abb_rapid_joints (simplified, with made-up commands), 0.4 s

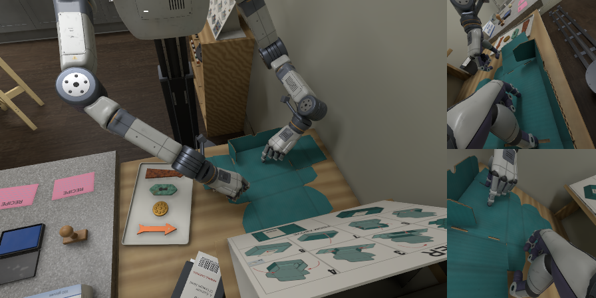R joints 61 6 -94 55 94 -31 -35, 570 106 32, 2 7 -100, 29 95 8, 26, tips 16 19 107, 16 75 108, 7 44 74, -10 40 66, -22 39 59. L joints 4 29 0 88 65 -80 -73, 451 306 16, 1 0 -100, -35 94 0, 58, tips 15 4 124, 16 -95 125, 6 -44 74, -10 -40 66, -22 -39 59. Torso joints 886. Base. Camera 899 -8 747, -57 15 -81, 23 97 2
T_ROB_R: MoveAbsJ [61.0,6.0,-94.2,55.2,93.8,-30.9,-35.4], v10, fine, tool0;
T_ROB_R: g_MoveTo 25.6;
T_ROB_R: Set_thumb [16.3,18.7,106.7];
T_ROB_R: Set_index [16.3,75.2,107.6];
T_ROB_R: Set_middle [6.5,43.6,74.1];
T_ROB_R: Set_ring [-9.9,40.1,65.9];
T_ROB_R: Set_little [-21.6,39.4,59.3];
T_ROB_L: MoveAbsJ [3.9,29.4,0.3,88.0,64.5,-80.1,-73.1], v10, fine, tool0;
T_ROB_L: g_MoveTo 58.3;
T_ROB_L: Set_thumb [14.9,3.9,124.3];
T_ROB_L: Set_index [16.0,-95.3,125.1];
T_ROB_L: Set_middle [6.1,-43.6,74.1];
T_ROB_L: Set_ring [-9.6,-40.4,65.6];
T_ROB_L: Set_little [-21.5,-39.4,59.1];
Set_torso [886.1];
Set_base [0.0,0.0,0.0];

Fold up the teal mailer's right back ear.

T_ROB_R: MoveAbsJ [58.0,2.7,-89.2,46.9,100.4,-35.7,-51.5], v100, fine, tool0;
T_ROB_R: Set_thumb [16.4,19.1,106.3];
T_ROB_R: Set_index [16.3,75.3,107.6];
T_ROB_R: Set_middle [6.5,43.6,74.2];
T_ROB_R: Set_ring [-9.9,40.2,65.9];
T_ROB_R: Set_little [-21.1,39.5,59.3];
T_ROB_L: MoveAbsJ [5.1,28.6,-2.4,85.9,60.5,-79.2,-71.8], v30, fine, tool0;
T_ROB_L: g_MoveTo 59.4;
T_ROB_L: Set_thumb [14.8,1.2,124.9];
T_ROB_L: Set_index [14.3,-98.9,125.0];
T_ROB_L: Set_middle [6.1,-43.6,74.4];
T_ROB_L: Set_ring [-9.6,-40.4,65.8];
T_ROB_L: Set_little [-21.4,-39.4,59.2];
Set_torso [884.7];
Set_base [0.0,-0.2,0.0];
